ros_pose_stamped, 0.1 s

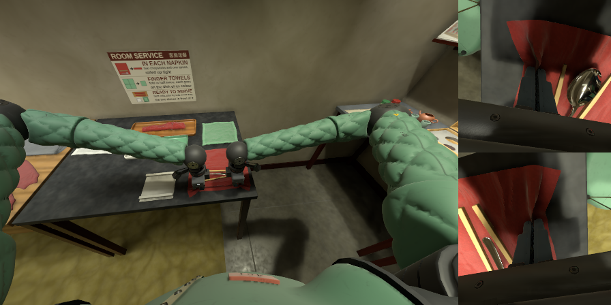R 526 -83 814, 0 0 -100, -100 1 0, 2. L 527 76 813, 0 0 -100, 100 0 0, 2. Base. Head -7 46. Camera 138 0 1435, 69 -9 -72, -12 -99 1
right_pose: {position: {x: 0.5260, y: -0.0830, z: 0.8135}, orientation: {x: 0.705, y: -0.709, z: -0.001, w: 0.002}}
right_gripper: {position: 0.0016}
left_pose: {position: {x: 0.5266, y: 0.0762, z: 0.8134}, orientation: {x: 0.709, y: 0.706, z: 0.000, w: 0.002}}
left_gripper: {position: 0.0019}
base: {forward: 0.0000, left: 0.0000, turn_left: 0.000}
head: {pan: -0.122, tilt: 0.800}

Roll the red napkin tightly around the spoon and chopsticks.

right_pose: {position: {x: 0.5289, y: -0.0839, z: 0.8209}, orientation: {x: 0.705, y: -0.709, z: 0.002, w: 0.001}}
right_gripper: {position: 0.0000}
left_pose: {position: {x: 0.5292, y: 0.0761, z: 0.8206}, orientation: {x: 0.709, y: 0.705, z: 0.000, w: 0.003}}
left_gripper: {position: 0.0046}
base: {forward: 0.0000, left: -0.0001, turn_left: 0.000}
head: {pan: -0.123, tilt: 0.800}
